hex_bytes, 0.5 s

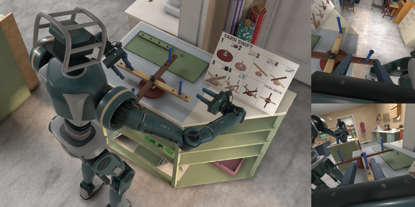R 233 1407 1075, -75 8 66, 66 0 75, 38. L -132 1383 1182, 62 61 -49, -62 0 -78, 59. Base. Camera 1598, 1 81 58, 100 -1 0

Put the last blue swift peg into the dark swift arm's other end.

800800800800800800A6B86177B74D800800800758800800800
